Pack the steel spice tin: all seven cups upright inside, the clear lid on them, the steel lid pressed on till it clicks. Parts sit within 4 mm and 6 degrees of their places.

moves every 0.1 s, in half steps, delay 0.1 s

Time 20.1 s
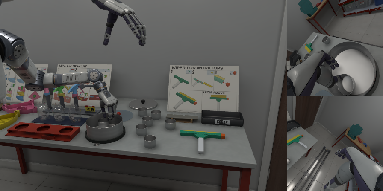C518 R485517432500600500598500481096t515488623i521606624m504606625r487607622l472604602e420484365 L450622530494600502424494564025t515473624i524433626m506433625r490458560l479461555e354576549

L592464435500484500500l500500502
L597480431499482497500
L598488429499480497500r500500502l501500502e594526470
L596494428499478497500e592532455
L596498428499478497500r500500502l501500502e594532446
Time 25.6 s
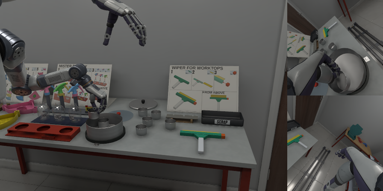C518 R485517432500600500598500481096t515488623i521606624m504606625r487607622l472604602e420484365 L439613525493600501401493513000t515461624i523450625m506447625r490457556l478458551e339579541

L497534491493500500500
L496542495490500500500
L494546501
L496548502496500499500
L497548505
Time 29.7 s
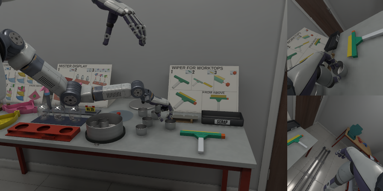C518 R485517432500600500598500481096t515488623i521606624m504606625r487607622l472604602e420484365 L524628531518598505405519474026t515474624i524433625m506433625r490460566l479461559e410586518

hold
L503514500t500495500i500504500m500505500
L504528501
L504532501t500495500i500504500m500505500
L503524500t500496500i500504500m500505500
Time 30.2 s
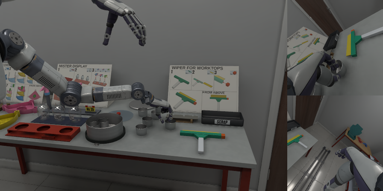C518 R485517432500600500598500481096t515488623i521606624m504606625r487607622l472604602e420484365 L525632531518598505405519473017t515469624i524437625m506438625r490460566l479461559e411586517

L500514500t500496500i500504500m501505500
Lt500496500i500505500m501505500
Lt500496500i500505500m500505500
Lt500495500i500505500m500505500
Lt500495500i500505500m500506500
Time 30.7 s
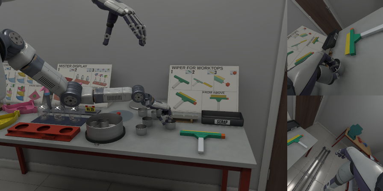C518 R485517432500600500598500481096t515488623i521606624m504606625r487607622l472604602e420484365 L525634531518598505405519473005t515464624i524443625m506445626r490460566l479461559e411586516

Lt500499500i500505500
Lt501496498i499502499m500502498
L500496500t501490496i499503498m499503497r500499498l500500499
L500476500t502484494i499504497m499505496r500500497l500500497
L496446499500498500500i499506498m499506497
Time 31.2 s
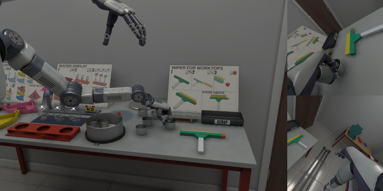C518 R485517432500600500598500481096t515488623i521606624m504606625r487607622l472604602e420484365 L525633531518598505405519474001t515462624i524445625m506447625r490460564l479461558e410586517

L481418499500494500500r500500497
L460406499500490500500i498507498r500500497l501499498
L433412498501488498500l501499498
L410428496500486500500r500500497l501499498
L393450496500484500500l500500498
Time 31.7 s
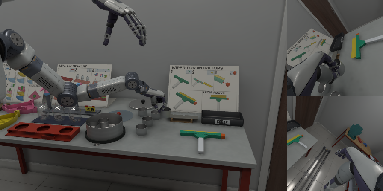C518 R485517432500600500598500481096t515488623i521606624m504606625r487607622l472604602e420484365 L513613531519598507408520466000t515461624i523446625m506447625r490460560l479460554e401589522

L386466496500482500500
L381482495500482500500r500499497l500500498
L380490494500482500500
L379498496500482500500
L379502496500482500500r499499499l500499499
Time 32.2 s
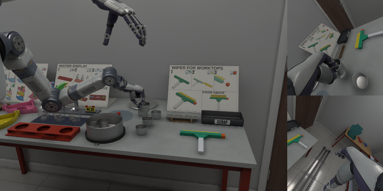C518 R485517432500600500598500481096t515488623i521606624m504606625r487607622l472604602e420484365 L486608530518598509414521454000t515461624i523446625m506447625r490459557l479460552e379597523

L379504496500482500500
L380506494502482501500
L384510495502486501500t501487496r500498499
L391512495500488500500
L412518497500492500500
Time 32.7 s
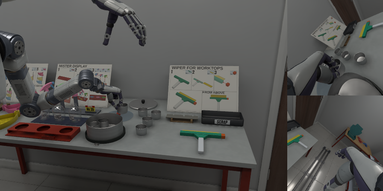C518 R485517432500600500598500481096t515488623i521606624m504606625r487607622l472604602e420484365 L460609529518598512420522444000t515461624i523446625m506447625r490458556l478459551e358600519

L438520498499494502500
L468516500
hold
hold
hold
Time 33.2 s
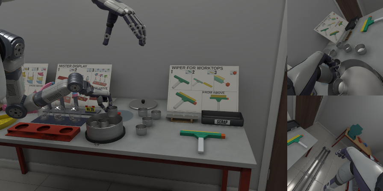C518 R485517432500600500598500481096t515488623i521606624m504606625r487607622l472604602e420484365 L450612529517598512422521441000t514461624i523445625m506447625r490457556l478459551e344599515

hold
L503514495
L507530493
L508544496e492504490
L506546502e490500493
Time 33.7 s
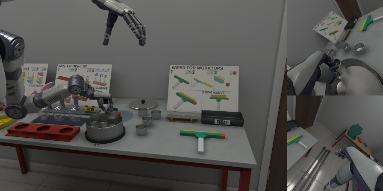C518 R485517432500600500598500481096t515488623i521606624m504606625r487607622l472604602e420484365 L450616528517598512422521441000t514461624i523445625m506447625r490457556l478459551e344599514

L502548504e487500494
L501546503e488500489
L498546503e487500491
L498544506
L498538506
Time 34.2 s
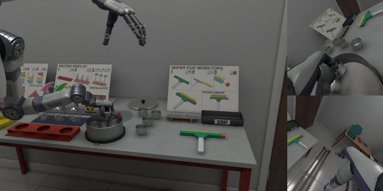C518 R485517432500600500598500481096t515488623i521606624m504606625r487607622l472604602e420484366 L451627529517598512422521441000t514461624i523445625m506447625r490457556l478459551e342599512

L499528504
hold
L500504500
hold
hold
Lt501494498i500503499m500503499
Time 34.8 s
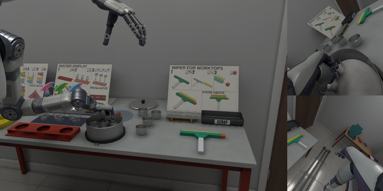C518 R485517432500600500598500481096t515488623i521606624m504606625r487607622l472604602e420484366 L451632530517598512422521441000t514461624i523445625m506447625r490457556l478459551e340599510

L500498500t500499500i500501500m500501500
L500496500t500502500i500498500m500498500
L500492500t500504500i500496500m500496500
L502474501t500510500i500489500m500488500r500501502l500501502
L507452497500502500500t500511500i500488500m500487500r500504503l500501504
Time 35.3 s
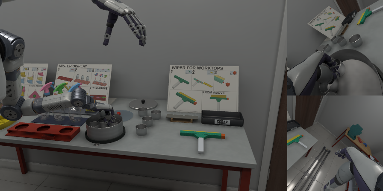C518 R485517432500600500598500481096t515488623i521606624m504606625r487607622l472604602e420484365 L451631530517598512422521441005t514464624i523444626m506445626r490457556l478459551e341599510

L528432491500510500500t500507500i500492500m500491500r500501505l500501503
L553426483500520500500r500501503l501501505
L580442476499530502500t501500500r500499505e583492560
L599466469499536502500l501501504e595490559
L606492467499538502500r500499503l500500502e598488549
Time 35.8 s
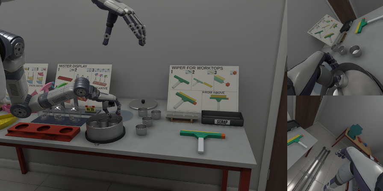C518 R485517432500600500598500481096t515488623i521606624m504606625r487607622l472604602e420484365 L462616526518598510414520452026t515473624i523433626m507433626r490459562l479460557e356598521

L606510467499538502500r500500502e591486534
L594534470499534502500l500500501e576488521
L579552474500528500500e558492508
L549562483500518500500r500501501
L523554492498510499500
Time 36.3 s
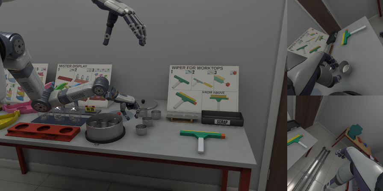C518 R485517432500600500598500481096t515488623i521606624m504606625r487607622l472604602e420484366 L484622519518598505404519477025t515473624i523433626m507433626r490459565l478461560e373596526

L505536496
hold
hold
hold
hold
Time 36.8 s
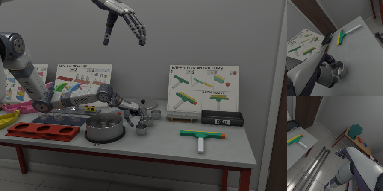C518 R485517432500600500598500481096t515488623i521606624m504606625r487607622l472604602e420484366 L486628518519598503404519480025t515473624i523433626m507433626r490460566l478461560e372596525

L500516503t500495500i500506500m500506500
L500530503
L499534502t500495500i500506500m500506500
L500524500t500495500i500506500m500506500
Lt500496500i500506500m500506500
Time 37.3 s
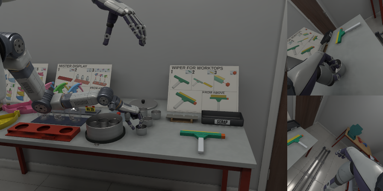C518 R485517432500600500598500481096t515488623i521606624m504606625r487607622l472604602e420484366 L486633518519598503404519480014t515468624i523439626m507439626r490460566l478461560e372597524

Lt500496500i500506500m500506500
L500500500t500495500i500506500m500506500
Lt500495500i500506500m500506500
Lt500499499i500503499m500502499
Lt500494498i499504498m499503498r500500499l501500499
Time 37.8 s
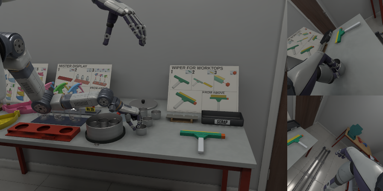C518 R485517432500600500598500481096t515488623i521606624m504606625r487607622l472604602e420484366 L486634518519598503404519480002t515464625i524446627m507447626r490460566l478461560e372597524

Lt501488496i498506497m499504497r500500497l501500497
L500496500t502483494i499503497m499506496
L500476500t503485495i500501498m500505497r500500497l501500497
L499450502500502500500t502489496m500504498r500500497l501500497
L492420501501508498500t501491497i499505498
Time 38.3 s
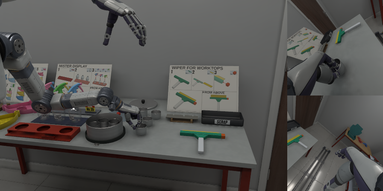C518 R485517432500600500598500481096t515488623i521606624m504606625r487607622l472604602e420484366 L486631518519598503404519480000t515462624i524446626m507447625r490460562l479461556e372597524

L480404501501512498500i498507498r500500497l500500498
L457402502501518498500r500500497l500500498
L434418503500520500500t501490496m499505497l500500498
L411446506500522500500t501488496i499507497m499506497r500499498l500499498
L396470506498520499500t501487496
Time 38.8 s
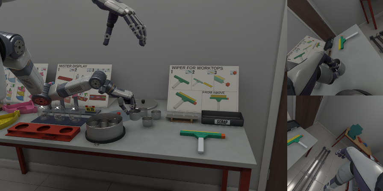C518 R485517432500600500598500481096t515488623i521606624m504606625r487607622l472604602e420484365 L475610519520598501402520494000t515462624i523447626m506447625r491460558l479460553e363589537

L392494505498518499500i499507497
L400506504498516499500i498507497r499499499l500499499
L422518504500512500500
L449524503500508500500
L474518502r500498499l500499499
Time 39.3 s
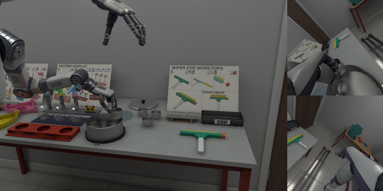C518 R485517432500600500598500481096t515488623i521606624m504606625r487607622l472604602e420484365 L454611520521598499402521505000t515462624i523447625m506447625r490459557l478459551e343582540

L492510502
hold
hold
hold
L499514494502500501500
L499530492500500503500
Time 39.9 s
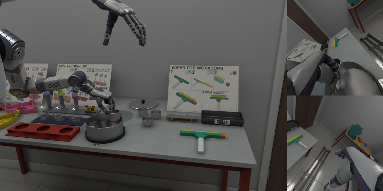C518 R485517432500600500598500481096t515488623i521606624m504606625r487607622l472604602e420484366 L452612520521598498402521505000t515462624i523447625m506447625r490457556l478458551e338581540

L501542491502500504500
L505544496502500504500
L506546499
L504546501
L503546502
